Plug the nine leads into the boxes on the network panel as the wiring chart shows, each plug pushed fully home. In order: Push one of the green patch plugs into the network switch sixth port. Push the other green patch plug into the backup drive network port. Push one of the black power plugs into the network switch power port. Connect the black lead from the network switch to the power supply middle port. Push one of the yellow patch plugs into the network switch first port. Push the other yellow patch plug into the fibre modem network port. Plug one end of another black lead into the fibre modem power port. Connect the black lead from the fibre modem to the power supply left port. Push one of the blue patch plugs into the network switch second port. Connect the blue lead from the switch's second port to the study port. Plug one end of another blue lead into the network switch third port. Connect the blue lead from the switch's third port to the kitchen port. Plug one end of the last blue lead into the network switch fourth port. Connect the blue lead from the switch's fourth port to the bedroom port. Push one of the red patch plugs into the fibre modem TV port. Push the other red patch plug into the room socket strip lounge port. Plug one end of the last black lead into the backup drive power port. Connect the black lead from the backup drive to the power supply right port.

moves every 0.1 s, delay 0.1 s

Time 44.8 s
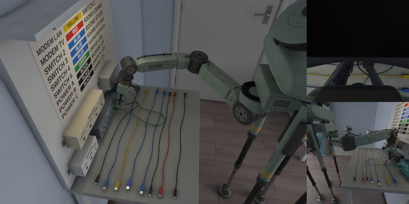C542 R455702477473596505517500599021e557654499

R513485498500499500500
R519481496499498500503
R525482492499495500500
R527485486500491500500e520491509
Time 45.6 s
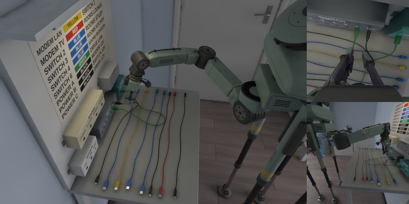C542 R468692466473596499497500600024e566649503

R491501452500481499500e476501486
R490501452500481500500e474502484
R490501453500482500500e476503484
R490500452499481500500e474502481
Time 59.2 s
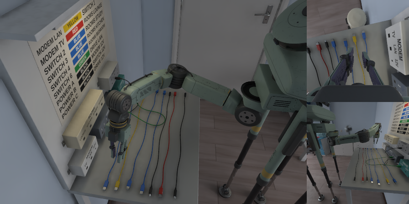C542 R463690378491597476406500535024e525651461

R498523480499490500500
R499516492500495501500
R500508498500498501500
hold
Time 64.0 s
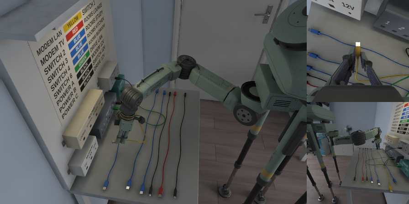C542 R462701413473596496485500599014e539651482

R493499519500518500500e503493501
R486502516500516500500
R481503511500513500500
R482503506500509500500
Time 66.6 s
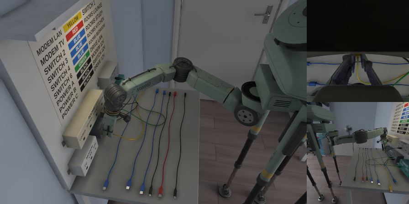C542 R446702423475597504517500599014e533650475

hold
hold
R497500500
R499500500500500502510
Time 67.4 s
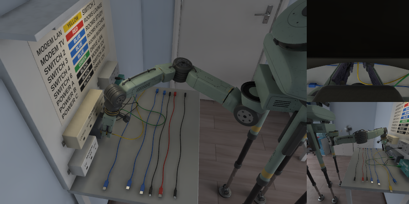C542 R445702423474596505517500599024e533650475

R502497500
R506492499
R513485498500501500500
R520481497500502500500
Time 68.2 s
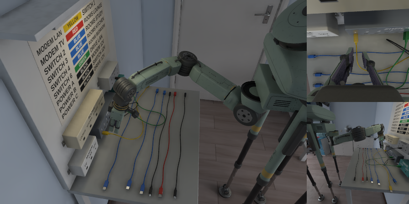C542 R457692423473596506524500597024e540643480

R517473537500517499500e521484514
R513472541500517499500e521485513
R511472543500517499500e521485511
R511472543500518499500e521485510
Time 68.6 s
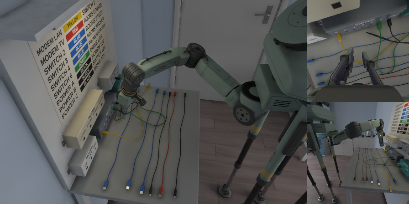C542 R466680437475596513546500589024e549636487

R512472543500518499500e520485508
R512472543500517500500e519486507
R511473544500517500500e519487506
R511476544500517499500e517488504
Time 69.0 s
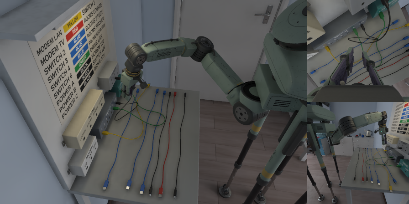C542 R471668456480596518568500574024e558630491

R512482545500517499500e516491505
R513489549501518500500e517495507
R513500548501518500500e517500509
R513510547500518500500e515503510
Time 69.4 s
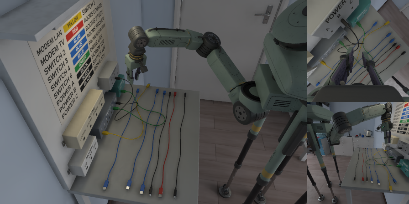C542 R476660476486596522585500553024e566626494

R512518547500518500500e514507512
R511524544500517500500e512511512
R510531540500517500500e510513511
R510534538501517500500
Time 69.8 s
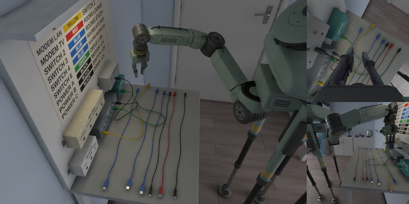C542 R482667496492597525596501529024e572629499

R510537537500517500500
R509537536500517500500
R509539534500517500500e504516508
R508539530500516500500
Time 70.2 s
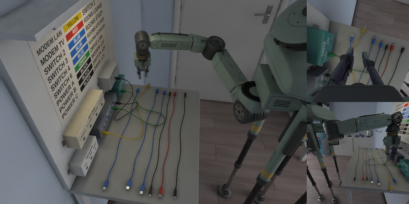C542 R486682512499597526600500504024e576637503

R506534522501512500500
R503528512501508500500
R501517504500504500500
R500509501500502500500
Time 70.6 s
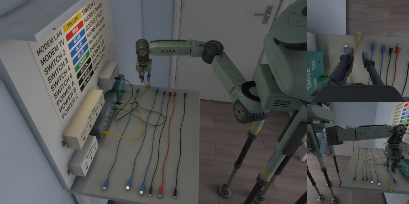C542 R488697522504597526599500485024e576644506

hold
hold
hold
R501499504500502500500
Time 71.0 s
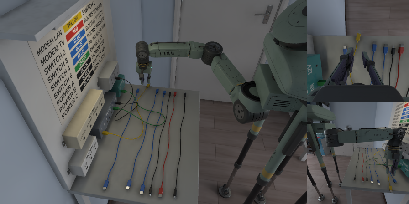C542 R488700522505597526598500483024e576645506

R502499509500505500500
R503499518500509500500e497497498
R504499526500512500500
R504499526500513500500
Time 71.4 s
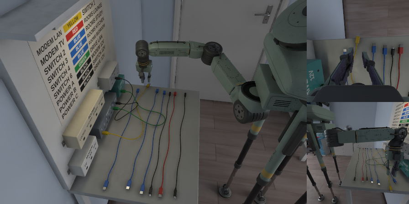C542 R489700527507597525597500476024e575645506

R504501521500511500500
R502501512500506500500
R501501505501503500500
hold
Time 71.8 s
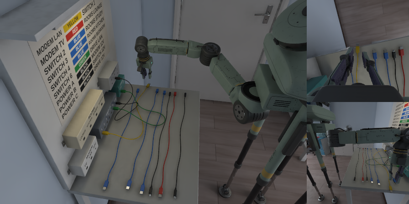C542 R491700536510597523592500461024e573646505

hold
hold
R499504500
R499510500
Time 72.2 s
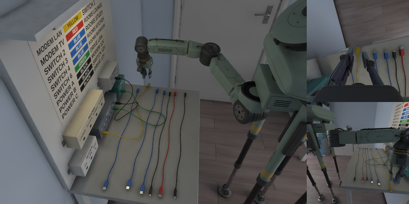C542 R491700536511596524592500460024e573646505

R499519499
R499525498
R499528497e501512503
R499526498e501509502
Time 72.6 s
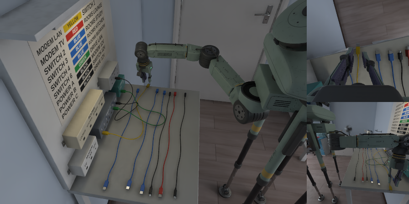C542 R490709535511596524592500460024e573650506

R500521499e501509502
R499517499e501508501
R500510500
R500506500
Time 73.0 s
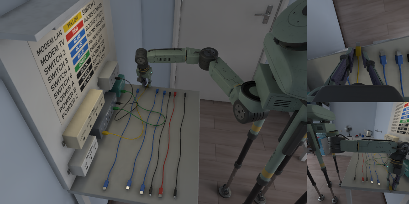C542 R490717535511596524592500460024e573654507

R500502500
hold
R500501500499500500476
hold
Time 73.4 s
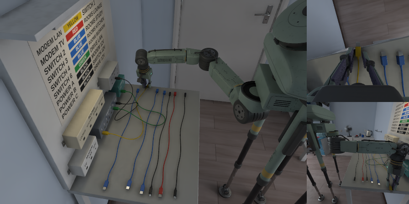C542 R490718535510596524592500460024e573654507

hold
hold
hold
hold
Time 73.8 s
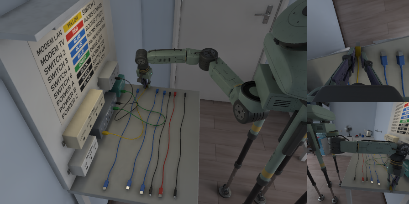C542 R490718535510597523592500460015e573655507

hold
hold
R500495500
R500488500500499500500
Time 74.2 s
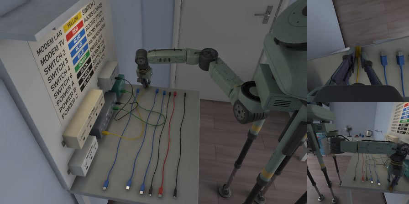C542 R490718535511597523592500460014e573655507

R500474499500497500500
R499463497500495500500e503481497
R498456491500492500500e503474495
R496455482500489500500
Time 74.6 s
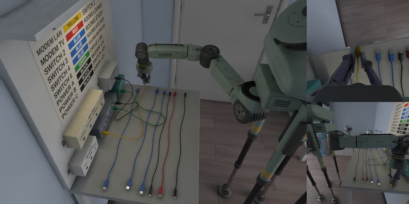C542 R490705534509597524594500466014e574650506

R494458472500487500500
R492461465500486500500
R492463462500486499500
R491463461500485499500e496479490
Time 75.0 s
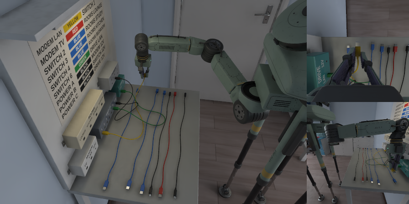C542 R487687521503597526599501485014e575640504

R491462460500484500500e495478489
R491462460500485500500e494481489
R491466460499486500500e491484489
R490469458500485500500e490485488
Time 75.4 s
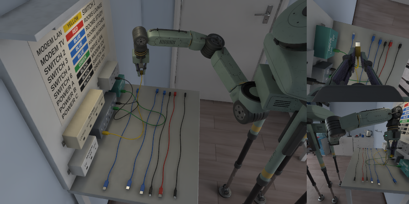C542 R483671504497596527600500508014e573631500

R490474454500485500500e488487487
R489481452500485500500e486490487
R488489449500485499500e484494488
R488497448500485500500e483497489
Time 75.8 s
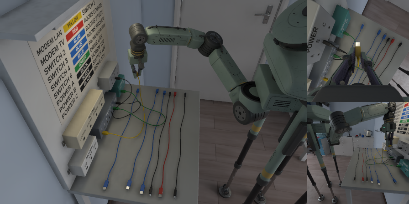C542 R478661483492596526595500530014e568626494

R489507450499485500500e483502491
R489514449499484500500e482506491
R488519449499485500500e481507491
R488520449500485500500e479508489
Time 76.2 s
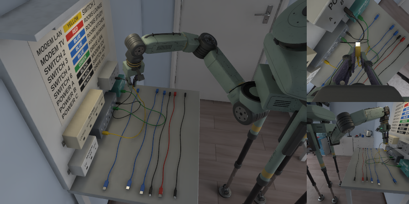C542 R473664461486596523586500551014e560626490

R489519451500485500500e478508488
R489520450500484500500e477510486
R488520450499485501500e477510485
R488520450499485500500e477510483
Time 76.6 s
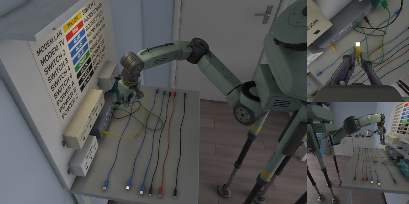C542 R468673440482596520572499569014e550629484

R488520450499485500500e476510481
R489520450500485501500e476511479
R489520450500484501500e477511477
R489520450500484500500e477512475
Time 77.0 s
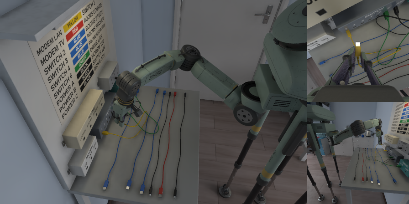C542 R463682418478596515555500584014e540634475

R488519451499485500500e478512474
R488520450499485501500e479511472
R487521454500485501500
R485522459500486501500
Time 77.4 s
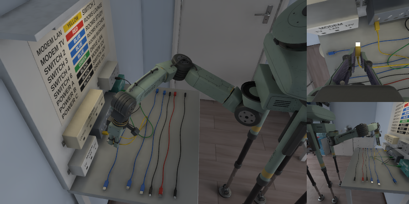C542 R458690396475596509534500594014e530639463

R480524473499488501500
R477524486499491501500
R479518497499494500500
R483510502
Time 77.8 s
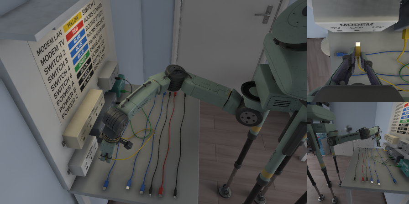C542 R449701386474596505518500598014e523646454

R489504503500499501500e499500497
R494501502
hold
R500500500
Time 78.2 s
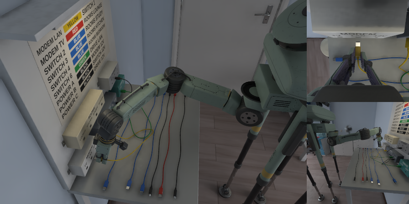C542 R445702387473596504517500599014e522648452

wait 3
R498500500
R497500501
R496500501
R495500501
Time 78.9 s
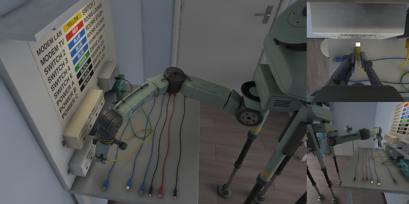C542 R445702387473596504517500599014e521648451

R494500501
R494500501
R494500501
R494500501
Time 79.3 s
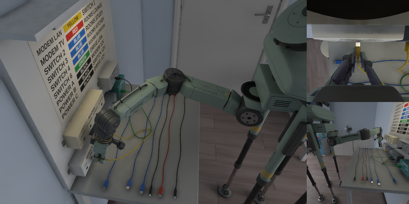C542 R442702387473596504517500599014e521649450

R494500501
R493500501
R492501501
R492501501
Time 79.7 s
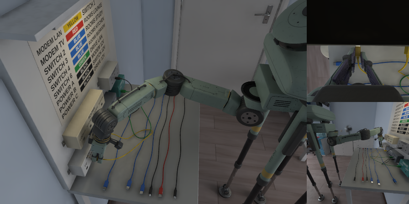C542 R440702388474596504517500599014e520649448

R491501502
R491501502
R494501501
hold
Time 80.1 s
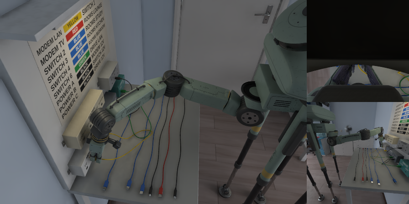C542 R439702388475597504517500599014e520650447

R494501501
hold
R495501501
R497501501
R499500500500500502510
R500500500
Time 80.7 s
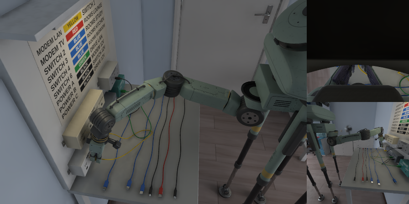C542 R439702388474597504517500599014e520650447

hold
hold
hold
R502496500
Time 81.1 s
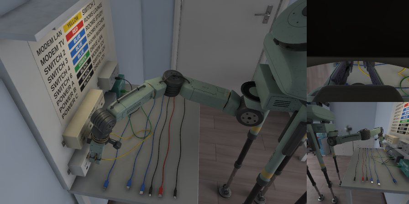C542 R439702388473596505517500599024e520650448

R506491499
R513485498500499500500e505489507
R520482497500496500500e507487512
R527482495500491499500e509487516
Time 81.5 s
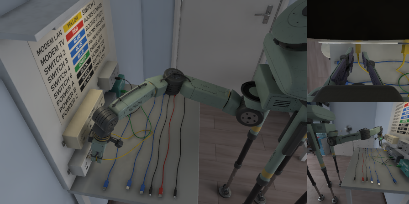C542 R442699387473596504516500599024e521647450

R532484494500486499500
R532490492500483499500
R529495490500482499500
R525499488500481499500
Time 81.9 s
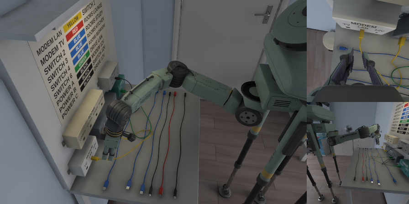C542 R455692385473596499497500600024e525643457

R524501487500480499500e504502510
R523501487500480499500e503501507
R522501488500481499500
R522501487500481499500
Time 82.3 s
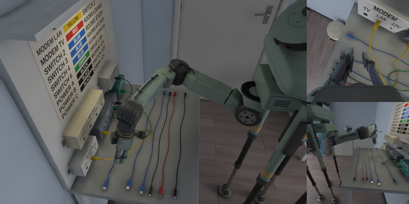C542 R465692379474596492469500595024e527644462

R522501487500481500500
R522501487500481500500
R523501487500480499500e500505503
R522501487500481499500e500503502
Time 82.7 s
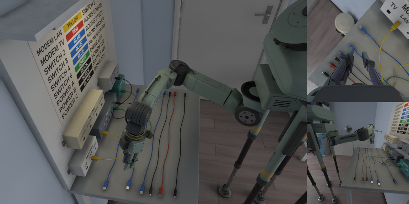C542 R475692374478596485443499582024e527647464

R522501488500481499500e499504500
R522501488500481499500e499506501
R522500487500481500500e498506499
R522500486500480500500e497506497
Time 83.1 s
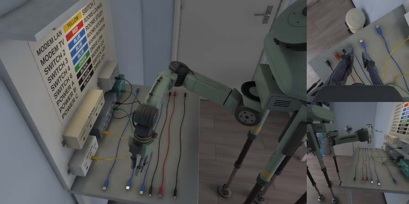C542 R484693368484597480422500562024e527648464

R522502487500480499500e497505496
R520505488500481499500e497507497
R517507489500482500500
R513512492500484500500
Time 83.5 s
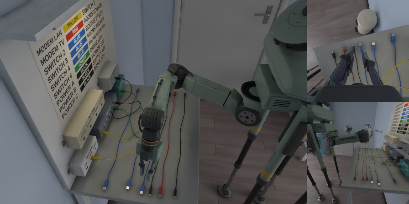C542 R494693363490597476407500537024e526651463

R508516496500487500500
R502513499500493500500
R500507500500497500500
R500503500
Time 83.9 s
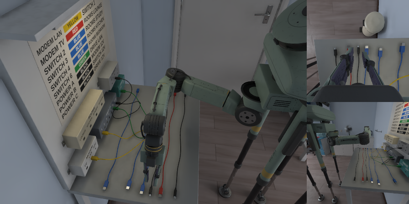C542 R497699361495597475402500519024e524656462

R500501500
hold
hold
R500504501
R500510502500501500500
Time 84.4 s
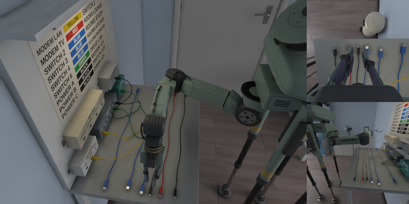C542 R497700360495597475402500518024e524656462

R500519503500503499500
R500525504500503499500e502511507
R500528504500503500500e502510506
R500526503
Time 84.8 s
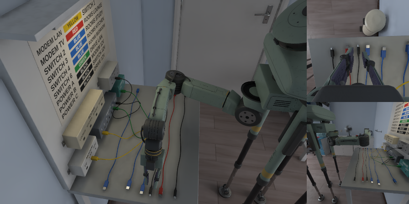C542 R497707362495597475402501521024e525660463

R500521502500501500500
R500517502500501500500
R500510500
R500506500
